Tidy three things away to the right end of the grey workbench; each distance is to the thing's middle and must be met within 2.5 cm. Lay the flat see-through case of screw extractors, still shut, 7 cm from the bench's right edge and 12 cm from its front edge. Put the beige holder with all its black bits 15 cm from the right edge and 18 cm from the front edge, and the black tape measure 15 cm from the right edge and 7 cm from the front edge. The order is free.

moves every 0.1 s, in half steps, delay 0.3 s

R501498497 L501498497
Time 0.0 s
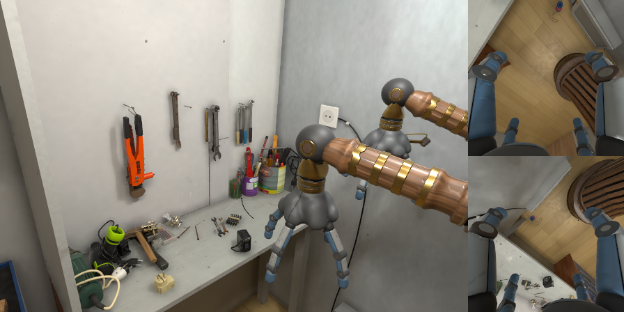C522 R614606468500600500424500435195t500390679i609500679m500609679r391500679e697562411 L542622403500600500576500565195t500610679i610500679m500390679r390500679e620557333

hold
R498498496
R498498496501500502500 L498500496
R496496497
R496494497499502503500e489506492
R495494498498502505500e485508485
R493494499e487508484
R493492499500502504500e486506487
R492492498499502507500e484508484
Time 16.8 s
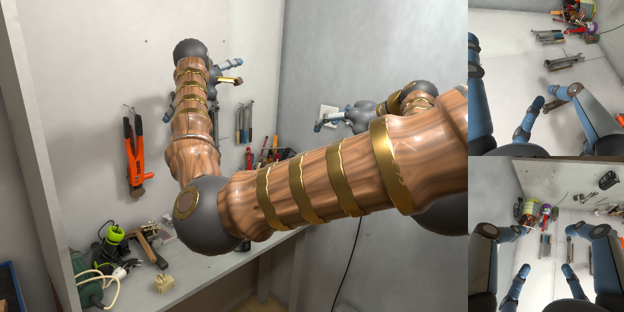C522 R581577488453560565414451484110t500435679i565500679m500565679r435500679e576552347 L476544499501543590564569466015t500517679i646500657m500483679r354500657e494557343

R503538501e497540504 L504536500e499536503
R503542501e501540502 L504540500e500538504
R504538500e499538503 L503536501e500536504
R504534500e497536504 L504534500e500534504
R504534498e499536503 L504534498e499534503
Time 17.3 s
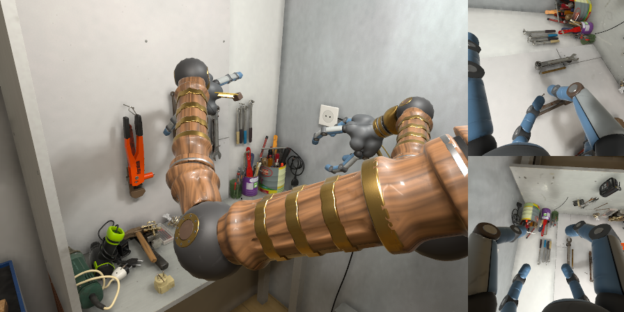C522 R581588488453560565414451484110t500435679i565500679m500565679r435500679e576562347 L476555499501543590564569466015t500517679i646500657m500483679r354500657e494568343

R504536498e498538501 L504536498e499536503
R503540501e499540503 L504538500e500538504
R503540501e499538503 L504536500e500536504
R504536500e499536503 L503534501e500534504
R504534498e499536503 L502532499e500534504
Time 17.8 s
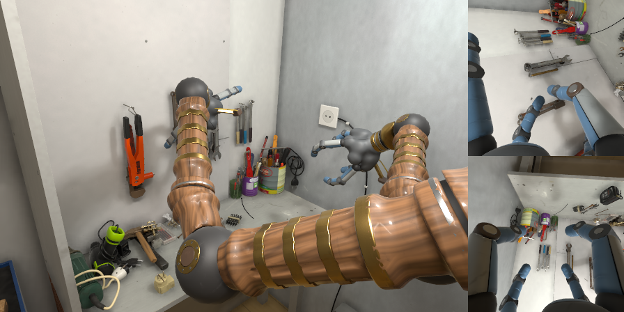C522 R581598488453560565414451484110t500435679i565500679m500565679r435500679e576573347 L476566498501543590564569466015t500517679i646500657m500483679r354500657e494579342

R502536499e499538503 L504536498e500536504
R503536501e497536504 L504536500e499536503
R503536501e497536504 L504534500e500536504
R503536501e499538503 L504534500e500536504
R504536500e499538503 L504536500e500536504
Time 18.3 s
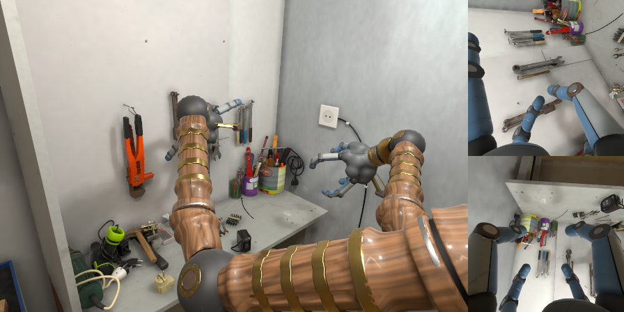C522 R581609488453560565414451484110t500435679i565500679m500565679r435500679e576583347 L476576498501543590564569466015t500517679i646500657m500483679r354500657e494589343

R504538498e498538501 L502536499e499536503
R502538499e498538501 L502536499e499536503
R503538501e499540503 L503536501e500536504
R504536500e499538503 L504536500e500536504
R504536500e499538503 L504536500e499536503
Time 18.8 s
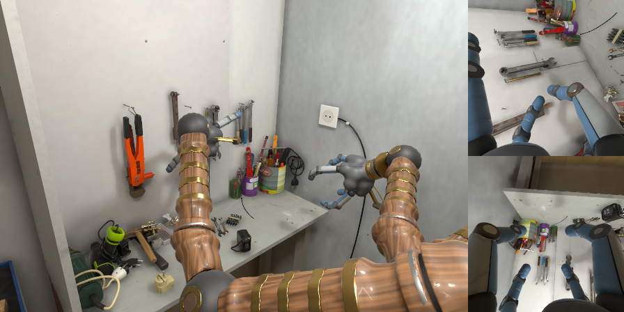C522 R581620488453560565414451484110t500435679i565500679m500565679r435500679e576594347 L476587498501543590564569466015t500517679i646500657m500483679r354500657e494600343

R502536499e498538501 L504534498e499536503
R502534499e496536502 L502532499e500536504
R503528501e494532506 L502526499e498532505
R503520501e494524506 L504520500e498524505
R503514501e497516504 L504512500e497514504
